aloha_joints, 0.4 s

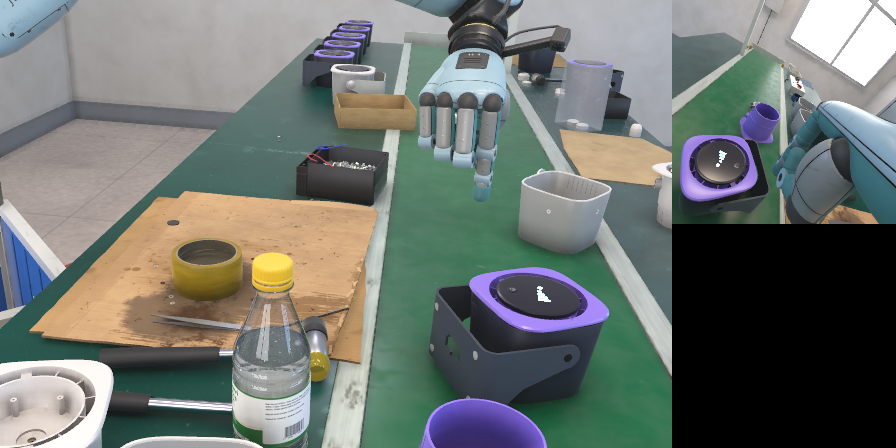R joints -74 24 22 60 -43 106 132, 587 576 195, 23 -15 -96, 53 -81 25, 0, tips 25 52 95, 21 55 147, 7 52 89, -12 48 79, -27 46 71. Camera 1038 7 448, -71 58 -40, 62 79 5
[-1.285, 0.413, 0.376, 1.045, -0.742, 1.843, 2.296, 0.00, 0.025, 0.052, 0.095, 0.021, 0.055, 0.147, 0.007, 0.052, 0.089, -0.012, 0.048, 0.079, -0.027, 0.046, 0.071]

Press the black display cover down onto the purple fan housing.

[-1.214, 0.552, 0.353, 0.947, -0.778, 1.892, 2.310, 0.00, 0.025, 0.053, 0.095, 0.021, 0.056, 0.148, 0.007, 0.052, 0.088, -0.012, 0.048, 0.079, -0.026, 0.046, 0.072]
